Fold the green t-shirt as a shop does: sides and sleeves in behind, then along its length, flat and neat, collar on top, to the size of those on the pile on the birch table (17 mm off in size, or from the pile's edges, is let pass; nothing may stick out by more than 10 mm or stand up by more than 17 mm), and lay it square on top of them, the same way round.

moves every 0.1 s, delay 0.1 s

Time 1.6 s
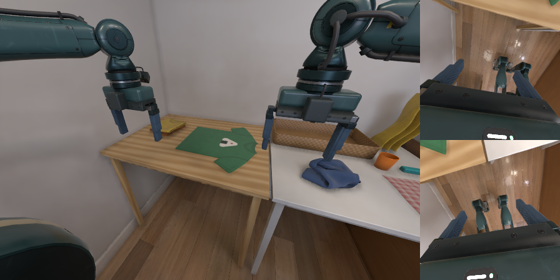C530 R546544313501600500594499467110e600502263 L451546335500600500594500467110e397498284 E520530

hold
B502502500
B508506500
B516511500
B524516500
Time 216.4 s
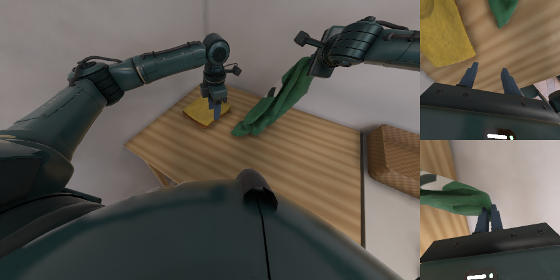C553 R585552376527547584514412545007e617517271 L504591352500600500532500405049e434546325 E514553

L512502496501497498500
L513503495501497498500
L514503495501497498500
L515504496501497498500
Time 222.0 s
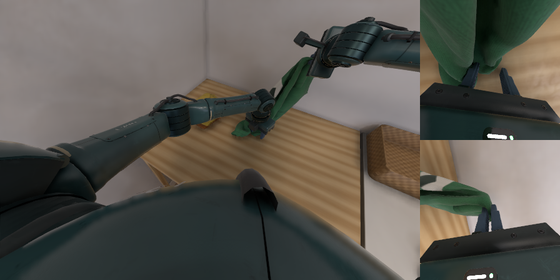C553 R585552376527547584514412545007e617517271 L555625356520597516562500422046e476563316 E514553

hold
L500501501
L500502501
hold
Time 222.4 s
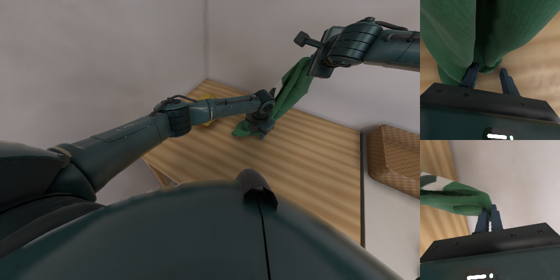C553 R585552376527547584514412545007e617517271 L555626357520597516562500422046e477563316 E514553

L500502500
hold
L500503500
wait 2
L501503500
hold
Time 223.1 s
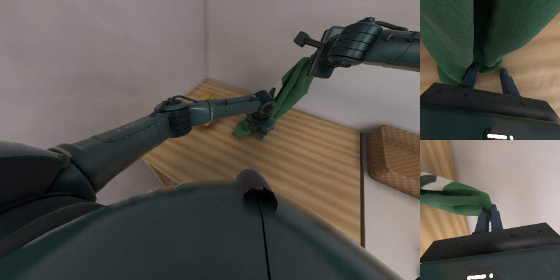C553 R585552376527547584514412544007e617517271 L556626357520597516562500422046e477563316 E514553

hold
hold
L500503500499500499495
hold
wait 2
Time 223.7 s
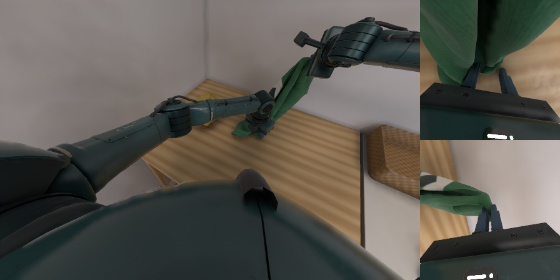C553 R585552376527547584514412545007e617517271 L556626357520597516563500422041e477563315 E514553

L501503500500500500495
hold
hold
L500503500
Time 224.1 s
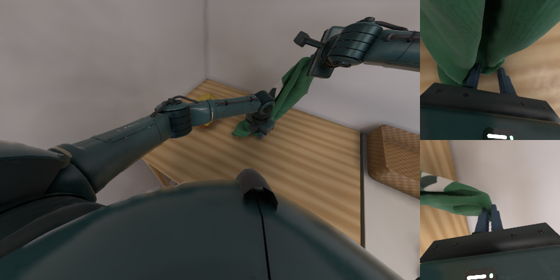C553 R585552376527547584514412545007e617517271 L556626357520597517563500422037e478563315 E514553

L501503500499501500496
hold
L501503499499500499493
hold
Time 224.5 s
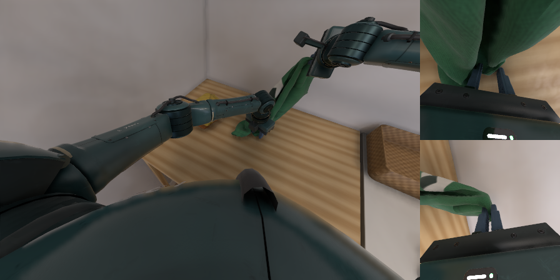C553 R585552376527547584514412544007e617517271 L556626357520597516562500422029e478563315 E514553

hold
hold
L500504499500500500496
hold
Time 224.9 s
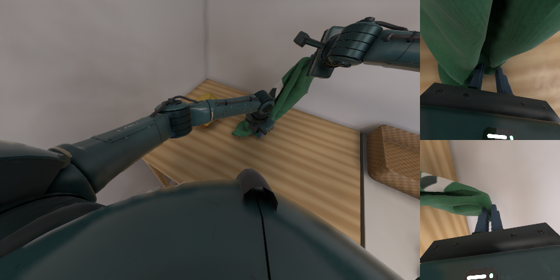C553 R585552376527547584514412545007e617517271 L556626357521596516562500422023e478563315 E514553

hold
hold
L501504498499500500494
hold
hold
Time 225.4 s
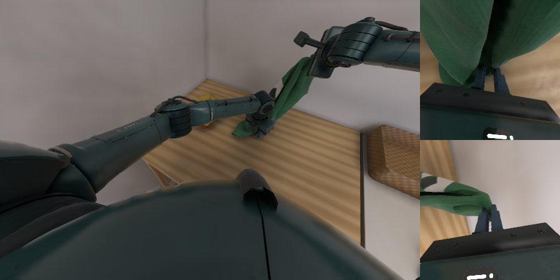C553 R585552376527547584514412544007e617517271 L556626357520596517562501422017e477564315 E514553

L500503499
L500504499499500500496
hold
hold
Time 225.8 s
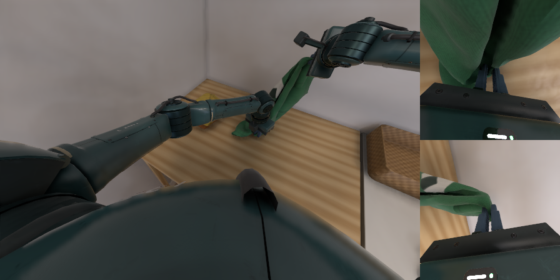C553 R585552376527547584514412544007e617517271 L556626357520596517562500422013e478564315 E514553

hold
L501503498499500500496
hold
L501504499
hold
L500503499499500500497
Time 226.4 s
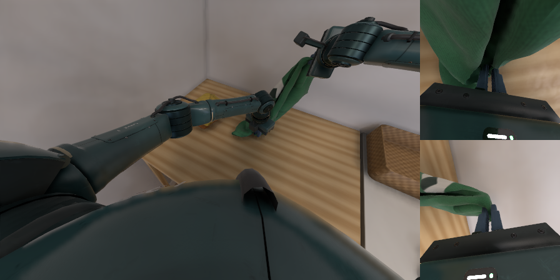C553 R585552376527547584514412544007e617517271 L556626357520597517563500422009e478563315 E514553

hold
L501504499500500500503
hold
L500503499499501500495
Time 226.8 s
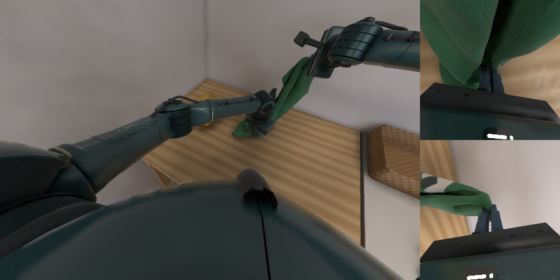C553 R585552376527547584514412545007e617517271 L556626357520597517563500422005e478563315 E514553

hold
L500504499
hold
hold
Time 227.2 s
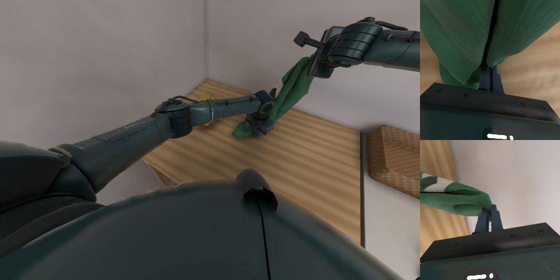C553 R585552376527547584514412545007e617517271 L556626357520597516562500422003e478563315 E514553

hold
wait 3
R501500500 L500500499500500500500
R502499500 L499497498501501500500
R502498499 L498494498502502501500
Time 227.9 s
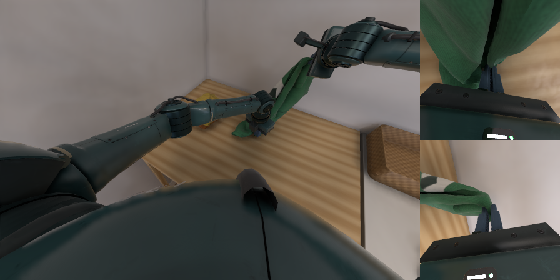C553 R585552376527547584514412545007e617517271 L556626357520597516562500421003e477563315 E514553

R502497499 L498491499502502501500
R502497499 L498490499502502501500
R503497499 L498490499502502501500
R503497499 L498490499503502501500
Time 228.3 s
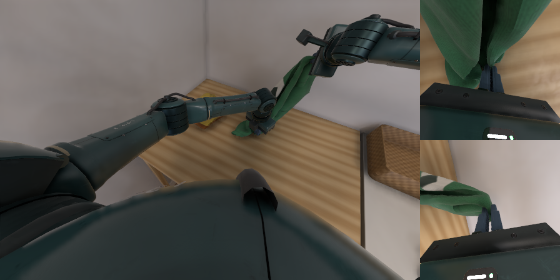C553 R586551376527547584514412545007e617517270 L555623356520596519560503420003e475562317 E514553

R503497499499500500500 L497489499503502501500
R503498499 L497487499503502501500
R504498498 L497487499503503501500
R504497498 L496487499503503502500
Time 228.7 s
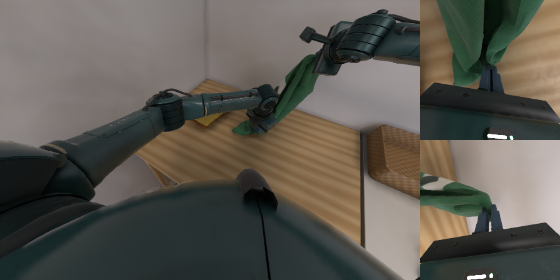C553 R587550375527548584514412546007e618516269 L554617356519596523557508418003e473561318 E514553

R503496498 L496486499503503502500
R503496499 L497485499503503502500
R504497498 L497485500503503502500
R505497498499500501500 L496485501504503502500
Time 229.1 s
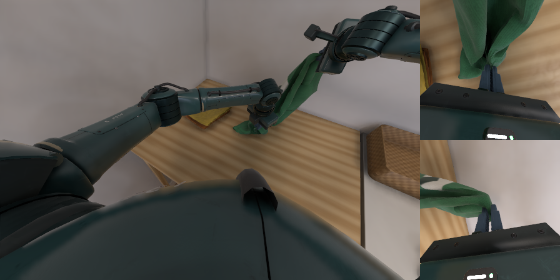C553 R589548374527548584514412546007e619516268 L552611355517595526553514416003e470558320 E514553

R505496498 L496484501504503501500
R504495498 L496484500504503501500
R504496498 L496483501504504502500e496486505
R505496498 L496483502504504502500e496485505
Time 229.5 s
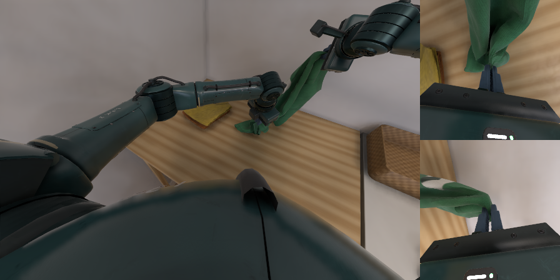C553 R591547373527549583515413546007e620515266 L550604355516594531548520415003e468555322 E514553

R505496498499500500500 L496483502505504502500e495491503
R505495498 L496483503505504502500e497491503
R505495498 L496481504505504502500
R505496498 L495481505505504503500
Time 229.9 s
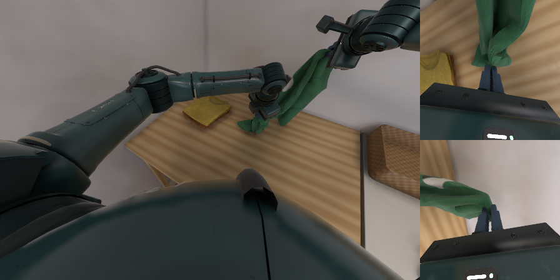C553 R593545373527550583515413547007e621514265 L548596357516592537542528414003e466549323 E514553

R505495498 L495481506505504503500
R505495497499501500500 L495482506505504502500
R505495497 L494482506505505502500
R506495498499500501500 L493481508505505502500
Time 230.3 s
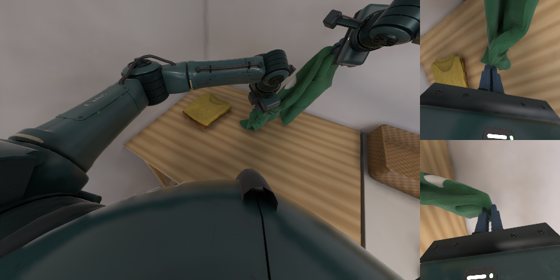C553 R595543371527550582515414548007e621514263 L546588359515589543536536414003e464544325 E514553

R506496498 L494481508506504502500
R506495497 L494481508506504503500
R505495497 L494481509506505503500
R505495498499500500500 L493480510506505502500
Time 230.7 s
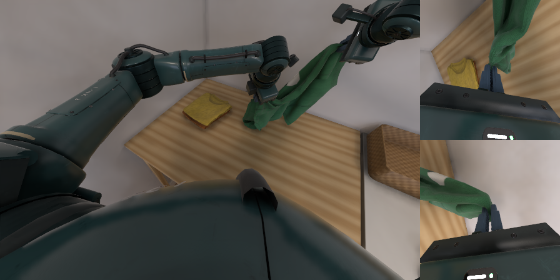C553 R598540370527551582516414549007e622514261 L543579362514586549528544415003e461540326 E514553

R505495498 L494481510505504502500
R506495497 L494481510505504503500
R506495497 L494481510506505503500
R506495498499500500500 L494481510506505502500
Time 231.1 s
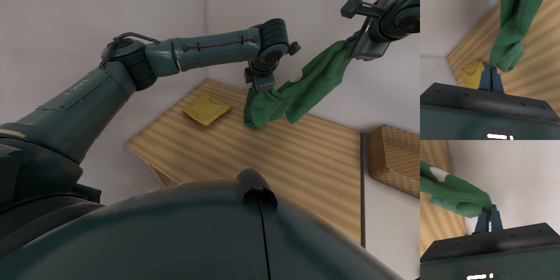C553 R600538369527552581516415550007e623513259 L540571367515582555520552417003e458535326 E514553

R505495498 L494481510506505502500
R506495498 L494480510506504502500
R506495497500500501500 L495481509505504503500e495488500
R506494497 L495482509505505503500e495488500
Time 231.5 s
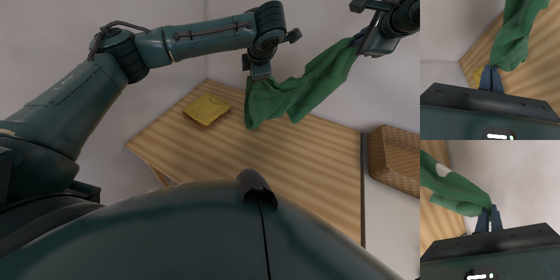C553 R603536369527553581516415550007e624513258 L538562371516578561513560421003e455531326 E514553

R505495498499500500500 L495482509505505502500e495490500
R505496498 L496482508505504502500e493490499
R505495498 L496481508505503502500
R505495497 L496482508504503502500
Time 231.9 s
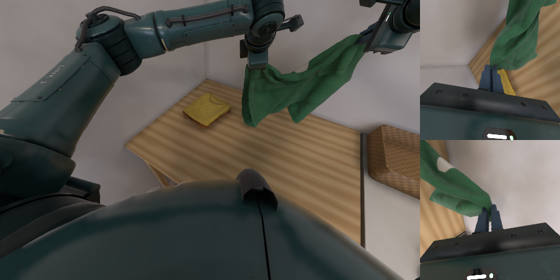C553 R605534367526554580516416551007e625512256 L536554374518574565505566425003e453527326 E514553

R505496498499500501500 L497482509504503501500
R505496498 L497483509504503501500
R505495498 L497483508505504502500
R505495498 L497483508504504502500
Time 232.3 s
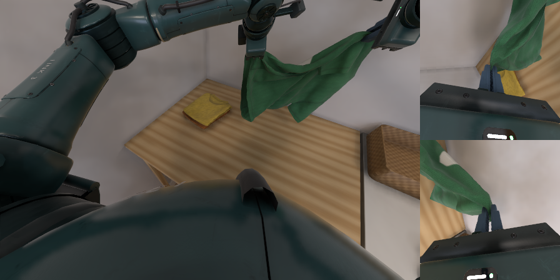C553 R607532367526555579517416552007e625512255 L534547378519570569500570429003e451523326 E514553

R505496498 L498484508504503502500
R505496498499500500500 L498485508504502501500
R504496498 L498485507504503501500
R503496498 L498485507503503502500
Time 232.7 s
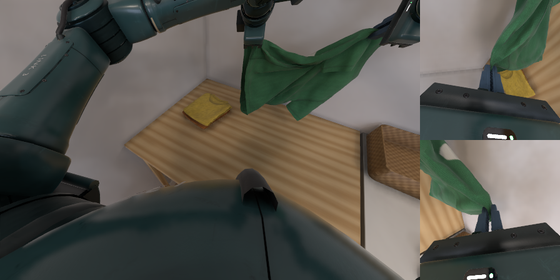C553 R610530366526556579517417553007e626512254 L533540382520566572495574433003e450520325 E514553

R504497498 L498486507503503502500
R504497498 L499486507503503501500
R504496498 L498487507504502501500
R504496499499500500500 L499488507503502501500
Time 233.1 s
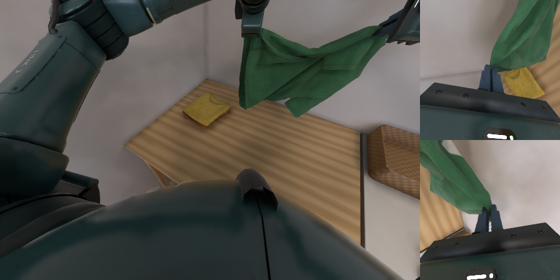C553 R611529365526556579517417553007e626512253 L532533385522564574490577437003e450518325 E514553

R504497499 L499488507503502501500
R503498499e499495498 L499488506503502501500
R503497498e500496497 L499489505503502501500
R502497498 L499490505502502501500
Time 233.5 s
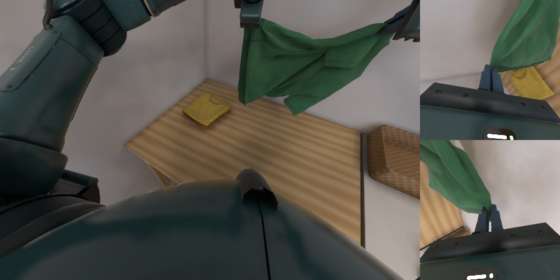C553 R613528364526556578517417554007e626511252 L532528387523561576487579441003e450516324 E514553

R503498499 L499491505502502501500
R503498499499500501500 L500492505502502501500
R502498499 L500492505502501501500
R502498499 L500493504502501501500
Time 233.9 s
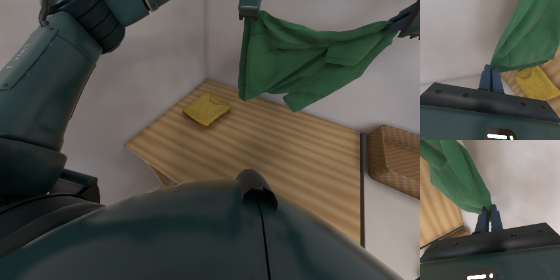C553 R614527364525557578518418554007e626511252 L531524390525559577484581443003e450515324 E514553

R502498499 L499494503502501500500
L499496502501501500500
hold
hold
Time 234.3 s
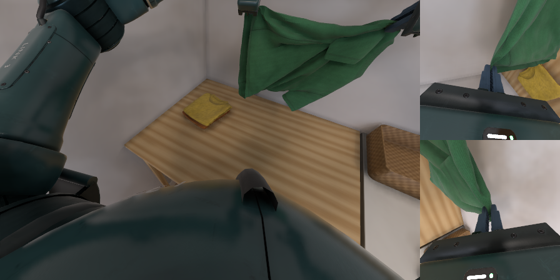C553 R615526364525557578518418554007e626511251 L531522391525558578483582445003e450514324 E514553

hold
hold
R500500500
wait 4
R502503499 L499503500
R503507497 L499507500
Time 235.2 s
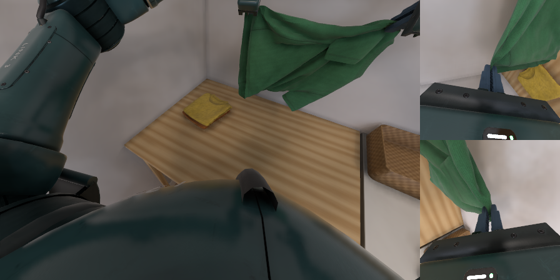C553 R615526364525557578518418554007e626511251 L531522391525558578483582445003e450514324 E514553

R504509497 L498510501
R504509497 L498510501
R503509497 L498510501501500500500
R503509496 L498511501e496503501
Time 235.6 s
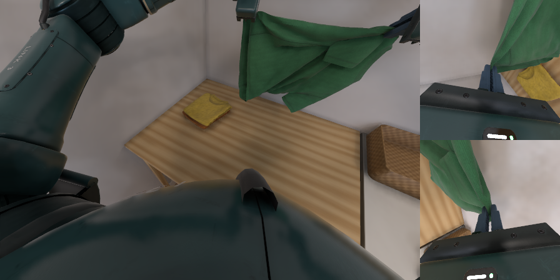C553 R616530362525557578518418554007e628512250 L531526391525558578483582445003e449516324 E514553

R503509496 L498511501e494502500
R503510496 L498511500
R503510496 L499512500
R502510496 L499513500
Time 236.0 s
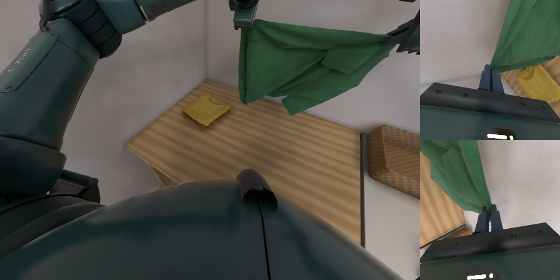C553 R617534361525557578518418554007e629514248 L530531391525557578483582446003e447518325 E514553

R500511495 L498513500
R500511494499500500500 L498513500
R499511493 L499513499
R498511493499500500500 L499513499500501501500
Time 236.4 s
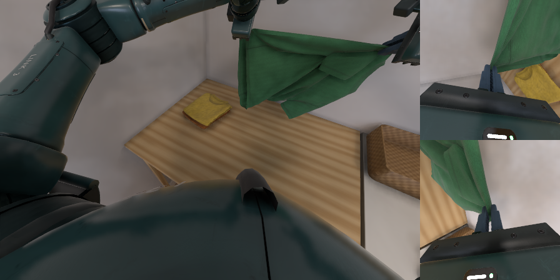C553 R618538359525558578518418555007e630517246 L529536391525557578483582446003e445521325 E514553

R498511491498500501500 L499513498
R497512490 L498514496499500500500
R496512489499500500500 L497515494
R496512489499500500500 L497514492499500501500
